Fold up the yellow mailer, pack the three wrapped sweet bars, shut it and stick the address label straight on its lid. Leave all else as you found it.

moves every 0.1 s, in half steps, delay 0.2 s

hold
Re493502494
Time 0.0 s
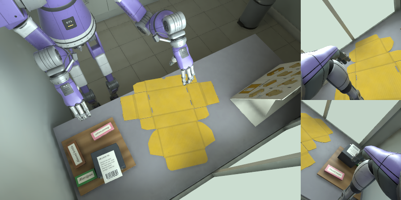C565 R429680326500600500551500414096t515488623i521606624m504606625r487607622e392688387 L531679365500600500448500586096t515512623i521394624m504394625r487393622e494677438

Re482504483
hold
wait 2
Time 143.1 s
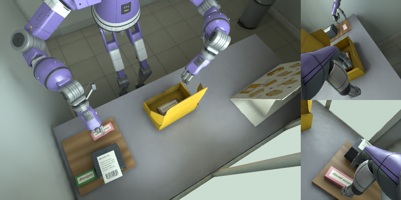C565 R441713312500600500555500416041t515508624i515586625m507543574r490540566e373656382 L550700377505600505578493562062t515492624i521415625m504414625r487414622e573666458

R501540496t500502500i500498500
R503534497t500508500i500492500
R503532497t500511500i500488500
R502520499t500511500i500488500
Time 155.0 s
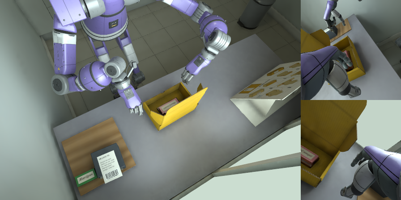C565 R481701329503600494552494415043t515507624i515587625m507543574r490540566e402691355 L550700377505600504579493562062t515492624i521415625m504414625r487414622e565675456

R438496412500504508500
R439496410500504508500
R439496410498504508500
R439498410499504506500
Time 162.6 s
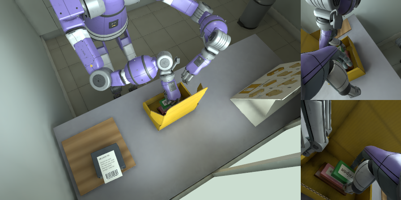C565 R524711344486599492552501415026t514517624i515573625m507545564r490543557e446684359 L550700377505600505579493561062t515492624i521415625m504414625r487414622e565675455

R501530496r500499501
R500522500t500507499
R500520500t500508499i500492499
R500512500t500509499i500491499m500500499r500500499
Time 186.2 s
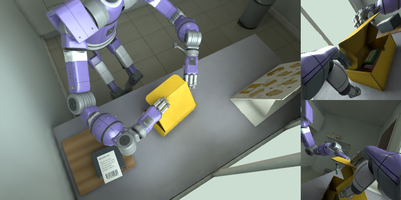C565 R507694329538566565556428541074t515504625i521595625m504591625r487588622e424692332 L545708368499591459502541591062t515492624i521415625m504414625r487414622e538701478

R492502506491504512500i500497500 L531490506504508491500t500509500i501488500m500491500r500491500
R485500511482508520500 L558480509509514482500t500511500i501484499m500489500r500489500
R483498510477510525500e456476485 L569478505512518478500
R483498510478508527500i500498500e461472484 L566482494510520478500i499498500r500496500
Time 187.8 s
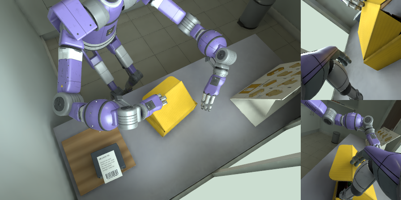C565 R501693333501595532586483548079t515500624i521594625m504595625r487594622e416679324 L571708345515593468557519580086t515504624i521403625m504403625r487402622e549681442

R503496503505502520500m500497500 L487506488500502500500
R506490501508506533500m500497500 L478508480500504498500
R506488501508506539500 L475510475499506498500
R506488501508506539500t500506501i500498500m500495500r500495500 L475510475499506498500
R505488503507508537500i500497500 L475510477500504498500
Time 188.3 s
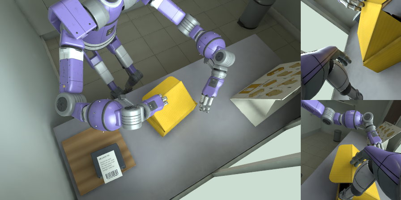C565 R501692334490593536588492546079t515500624i521594626m504594626r487594622e421677323 L569709342514593468558518579086t515504624i521403625m504403625r487402622e548682440

R505490503507514531500t500505500m500495500r500495500 L475510477500504498500
R508496508506524518500i500497500m500496500r500497500 L474510475499506498500
R510504511502532507500t499502500 L475510477499506498500
R509506513500538500500i500497500 L475510477500504498500
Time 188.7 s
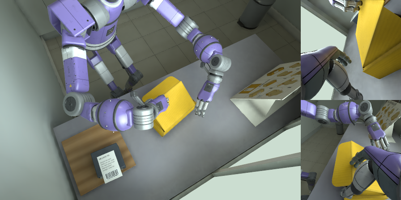C565 R501690334469585542591513540070t516505625i521591626m504590625r487589622e430672322 L564711337515593467561518577086t515504624i521403625m504403625r487402622e546682436

R509506513498540500500t500504500i500494500m500496500r500495500 L475510475500504498500
R509506513498540500500i500491499m500495500 L475510475500504498500
R511506513494536500500i500497499r500495500 L475510477499506496500
R511506513483532502500t500504500i500497500m500498500 L475510477
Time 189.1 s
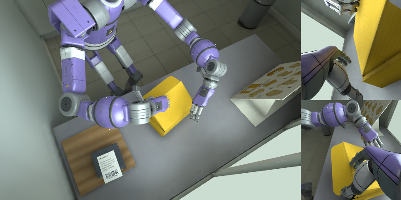C565 R504690337479584550598515516063t515508625i521587626m504585625r487586622e424674322 L558713332515593466564517575086t515504624i521403625m504403625r487402622e544683432

R512504516476530504500e487486495 L475510477500504498500
R513502514474530504500t500508499i500495500m500498500 L478508482500506500500
R515504514474528504500t500509499i500494499m500497500r500497500 L482506489498506500500
R515504514472528503500t501512499i500492499m500495500 L488504499500506500500
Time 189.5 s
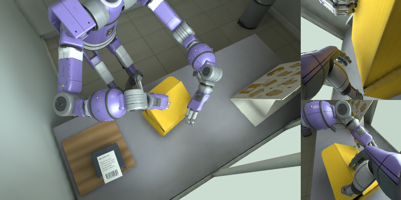C565 R506691340490589544598516490054t515512625i521582625m504580625r487581622e419674322 L553715327516593465567516572086t515504624i521403625m504403625r487402622e541683428

R512502516472528505500t500510499i500493500m500496500 L488502505500506500500
R511502515471526509500t500495501i500502501m500501501 L490500508500506500500
R509502515470524511500i500505501 L489502510500506500500
R510502517470522513500i501506501 L492502508
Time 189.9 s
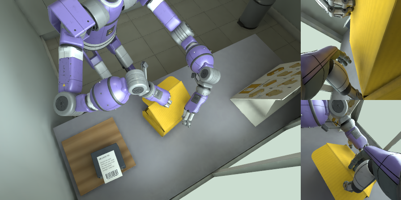C565 R510692342495596528593515467035t516524623i521573625m504576625r487579622e421672321 L550716326514592464570516569086t515504624i521403625m504403625r487402622e540683427

R509500515474520512500i501504500 L492502506500504500500
hold
L498500501
R499502498498500500500 Lt501501500
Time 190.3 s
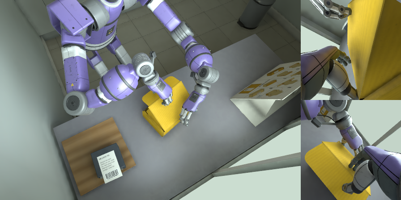C565 R511692344490599511586514451046t515516625i521579626m504578625r487579622e432670322 L548716328513592464572516567086t514504624i521403625m504403625r487402622e540684428

Ri499499500
Ri499498500 Lt502500500
R498502501499500496500
R496506501490500483500i500498500 L498500500
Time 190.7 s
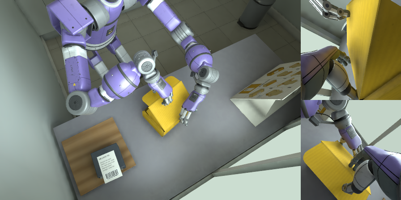C565 R511693344489599506584512447048t515516625i522580625m504578625r487579622e433670322 L548716328513592464573516566086t514504624i521403625m504403625r487402622e540684429

R495510503482500473500i500497500 L498500500500502500500
R495512505479500468500 L498500500
R495512503480500466500
R495512503478500463500
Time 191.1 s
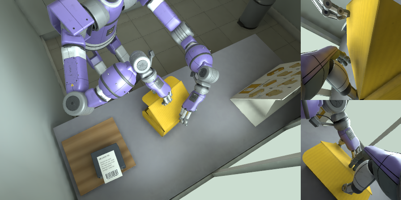C565 R511694344500600500585500447047t515516625i521578626m504578626r487579622e429672322 L548716328513592464574516566086t515504624i521403625m504403625r487402622e540684428

R495512503478500465500
R496514501480500466500
R498514501480500466500i500501500e451524514
R500514500478500465500t500501499e454524517
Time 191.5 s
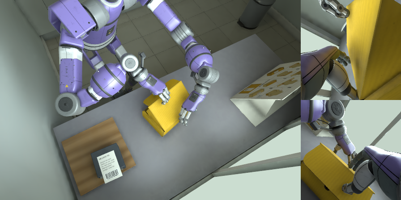C565 R511695344524596484581471449047t515516625i521577626m504578625r487579622e418677324 L547716328512592464574516566086t515504624i521403625m504403625r487402622e540684428

R500514500478500465500e458528520 Lt502499501
R500516498480500466500
R502518499480500466500
R502518499480500466500
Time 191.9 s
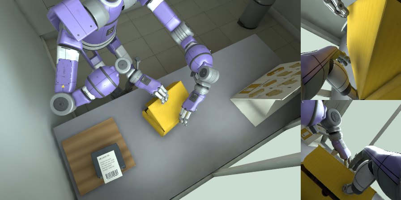C565 R512697344546584471571445455047t514515624i521578626m504578626r487579622e409682327 L547716328512592464574516566086t515504624i521403625m504403625r487402622e540684428

R500520500479500468500
R498524501482500473500t501501501
R497526503489500481500
R497526505493500488500
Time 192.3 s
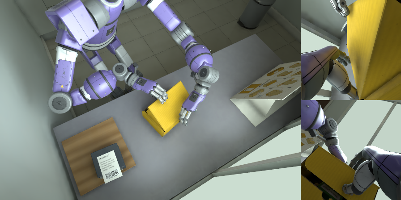C565 R512699344564566460556425465047t515516624i521578626m504578626r487579622e402689333 L547716328513592464574516565086t515504625i521403625m504403625r487402622e540684428

R497524505i500499500 Lt501499500
R494522507e499504504
R495520505503502505500t500497500i500502500m500504500r500504500
R495514505510502517500t500497500i500503500
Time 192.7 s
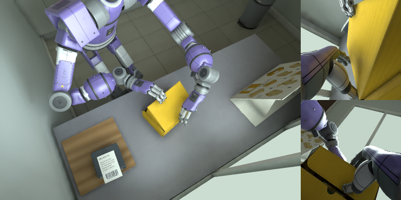C565 R511703345570557456548418470048t515516625i521579626m504578626r487579622e399693336 L547716328512592464574516565086t515504625i521403625m504403625r487402622e540684428

R492508506517500529500t500496500 Lt501499499
R490508506522500535500t500494500
R492508506522500537500
R495506505522500537500t500499500 Lt501501500
